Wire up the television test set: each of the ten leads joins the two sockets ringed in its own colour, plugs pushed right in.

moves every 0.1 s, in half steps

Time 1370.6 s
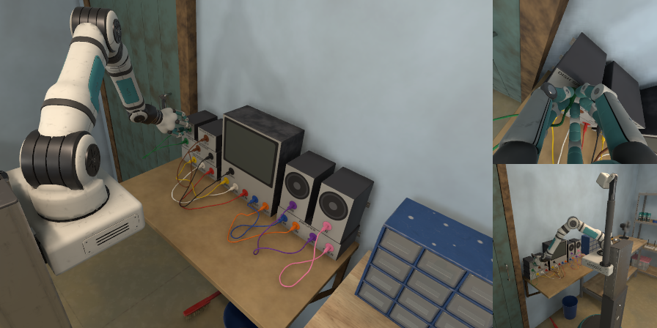C533 R444658563557553563560526424017t500484646i515495647m509513647r490514647l484494647e411543462

R511492506
R511492509r502466479
hold
Rl521526479
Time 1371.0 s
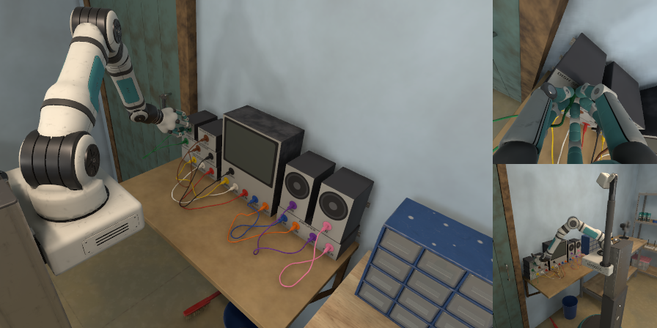C533 R444658563557553563560526424017t500484646i515495647m509513647r490514647l484494647e412543462

hold
Rr502466478l521527479
Rr503465478
hold
Rr503465477l521527478
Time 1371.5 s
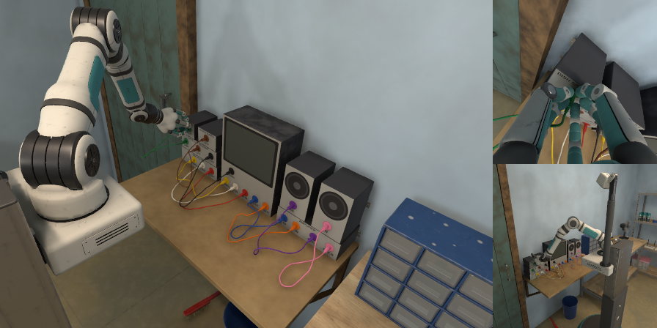C533 R444658563557553563560526424017t500484646i515495647m509513647r490514647l484494647e412543462

Rl522527478
hold
R510494504t500501500i498501500m499498500r502479489l512517490
R504496501506500494500t500504500i495502500m497496500r501493497l504506497
R501498499509502492500t500498500i502499500m501502500r500497498l501503498
R500498497509502492500t500493500i507498500m504506500r497500498l497502498
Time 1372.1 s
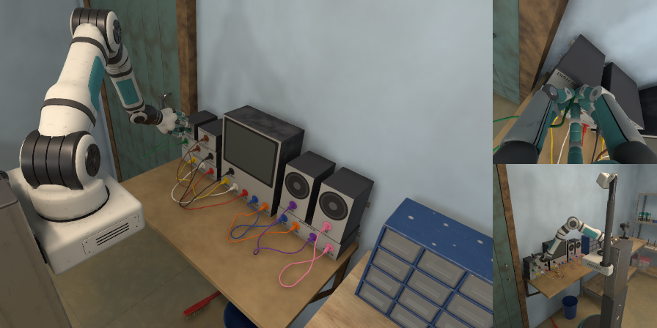C533 R444658563558550564560526425014t500486646i513496647m508511647r491515647l484494647e411544463

R500498497510502490500t500489500i511496500m507509500r494503498l493501498
R499496496510502490500t500489500i512496500m507510500r491507498l489500498
R497496494509502495500r491507499l489499499
R497494494i506498500r492507500l490498500
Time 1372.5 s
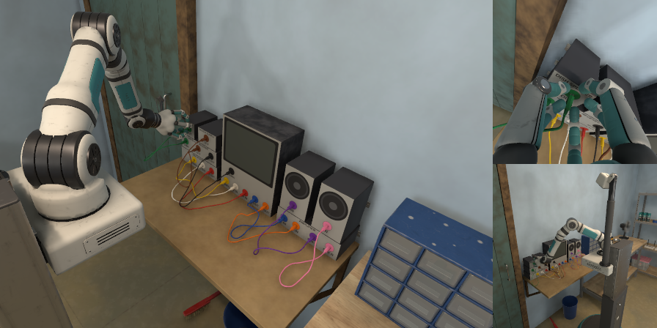C533 R444657563562543566561528425037t500473646i525492646m515521646r483520645l474494645e409546464

R500494494501500499500r497504501l497498501
R501494496m501501500r502501502l501498502
hold
R499498496
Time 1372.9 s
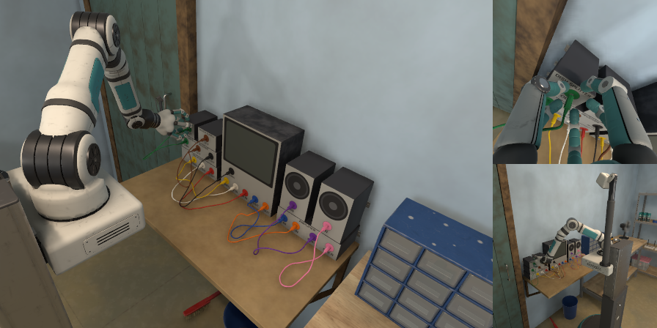C533 R444657563562542566561528426042t500472646i527491646m517523646r482524647l471491646e409546464

R497502494
R497508494l501500500
R500514497
R500516497
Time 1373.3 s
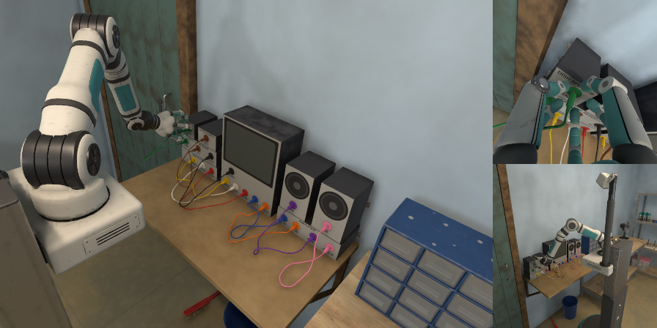C533 R444659563562542566561528426041t500472646i527491646m517523646r483523647l472491647e409548465

R501516496t500501500i499501500m499499500r501498500l502500500
R501510496t500502500i497501499m498497499r503497499l504501499
R500502497t500509496i487504494m492489494r509489494l513504494
R500498497t500502500i498501500m499498500r502498500l502501500
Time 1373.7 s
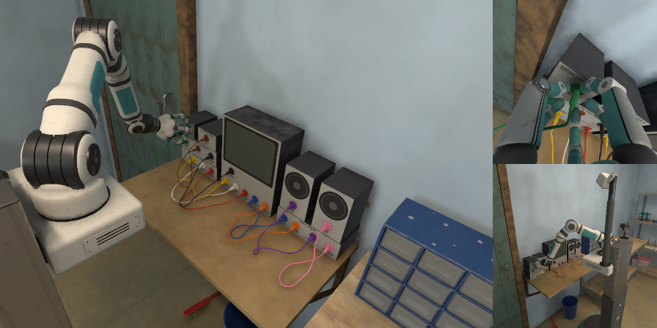C533 R444662563562542566561528426033t500475646i523492645m514520645r486520645l477492645e409550466

R501498499t500503501i499500501m499499501r501498501l502501501
Ri501500503m501501503r499500503l499500503
Rt500503501m499498501r501498501l502501501
Rt500505500i497501500m498497500r503497500l504501500
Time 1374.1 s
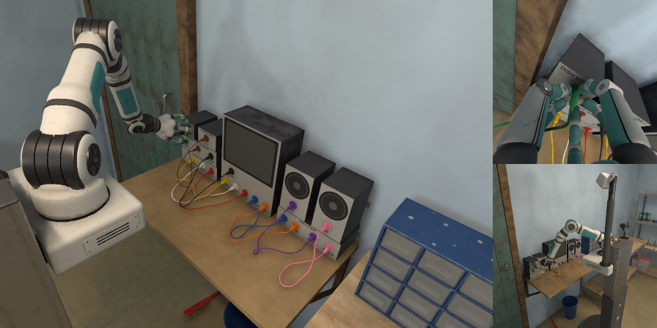C533 R444662563562542566561528426028t500478647i522493646m513518646r487517647l479493647e409550466

Rt500505500i496501500m497496500r503496500l505502500
Rt500505500i496501500r503496500
Rt500505500i496501500m497497500r503496500l504502500
Rt500505500i496501500m497496500r503496500l505502500
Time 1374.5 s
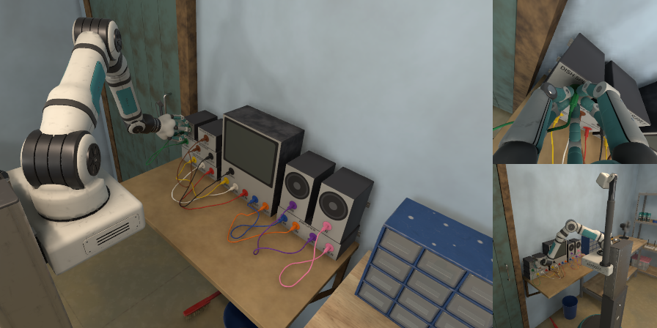C533 R444662563562542566561528426018t500484647i518494646m510514646r490514647l484495647e409550466

Rt500505500i496501500r500499500l505501500
Rt500505500i496502500m497496500l505502500
Rt500500499i495502500m497496500l501500499
Rt500499499i495502500m500499500l500500499
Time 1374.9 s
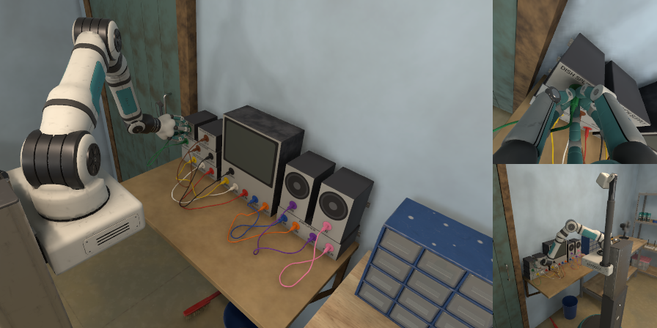C533 R444662563562542566561528426012t500488647i513496647m508512647r490513647l487496648e409550466

Ri497501500m500500499
Rt500512494i487504491m491487491r510487491l517505491
Rt500519489i477507482m485479482r516479482l527508482
Rt500519489i476508481m484478482r516478482l527509481
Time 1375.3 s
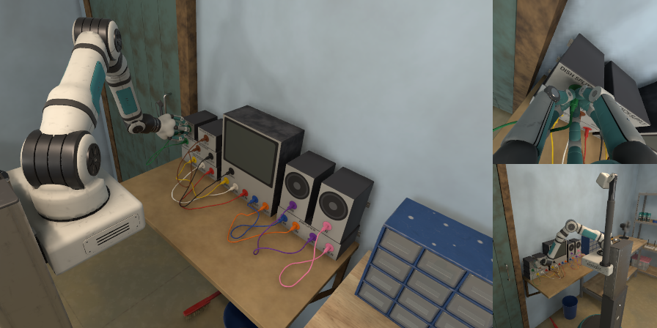C533 R444662563562542566561528426009t500490646i511496646m507510646r492512646l488496646e409550466

hold
Rt500520487i474508480m483476479r517477480l529509478
Rt500522484i471509476m481474475r518474476l531510474
Rt500524483i469510473m480472472r520472473l534511472
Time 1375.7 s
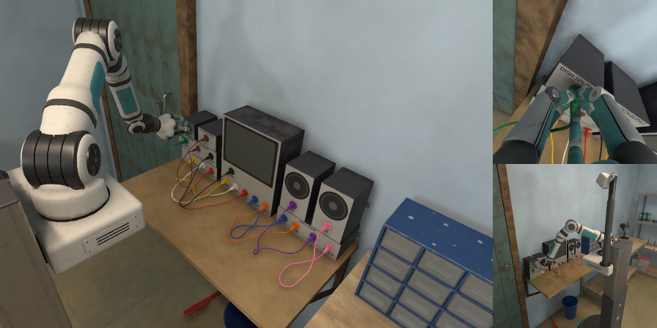C533 R444662563562542566561528426008t500490646i511497646m507510646r493511646l489497646e409550466

hold
hold
R504500499l533510471
R510498504
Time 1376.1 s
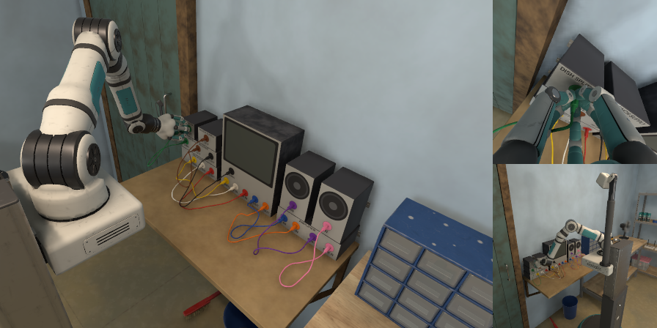C533 R444662563562542566561528426007t500491645i510497646m507510646r493511646l489497646e409550466

R511498509
R515500513
R518500516
R521500519
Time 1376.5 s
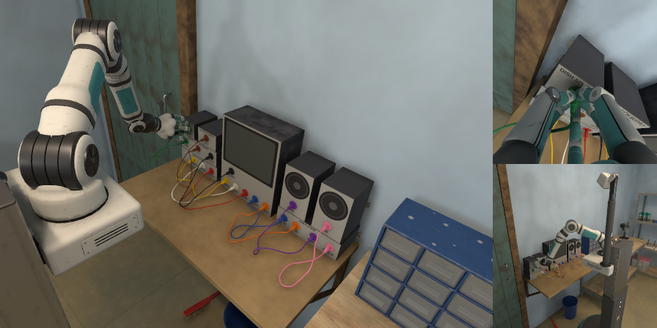C533 R444661564562542566561527426007t500491645i510497645m507510646r493511646l489497646e410550466

hold
R517498512
hold
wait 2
R514498509
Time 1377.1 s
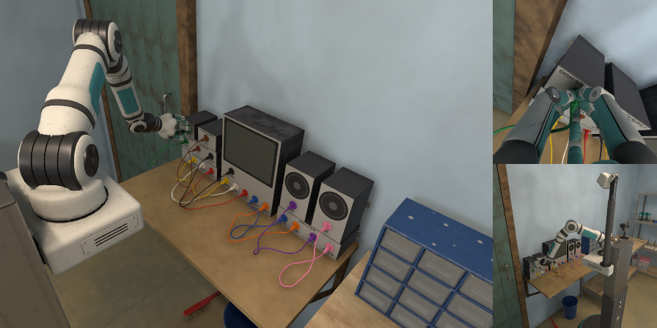C533 R445662564562542566561527426007t500491645i510497645m506510646r492511646l489497646e410551466

R511498506i470509474m481472473r519473474l533510472
R508498503t500514489i479507483m486480482r514480482l524507481
R507498502t500496497i499500495m499498495r502497495l503500494
R506498500t500484501i514495501m509511501r493510501l487495500
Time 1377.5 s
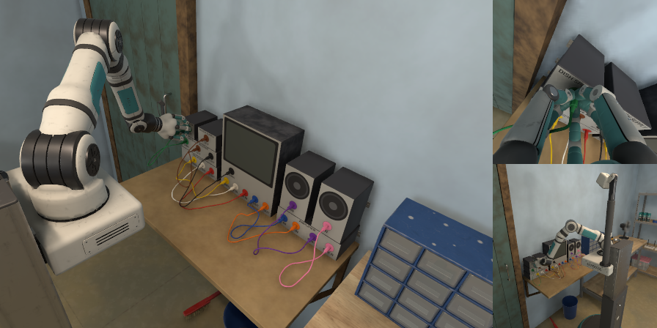C533 R445662564562542566561527426010t500488644i511495644m507510644r492511644l487495645e410550466

R503498497t500482502i517495502m510514502r491512502l485495501
Rt500484503i517495503m510514503r490513503l484495502
R499494496i515496504m505506501r495506501l492498501
R499492496i514496504m501502500r499502500l498500501
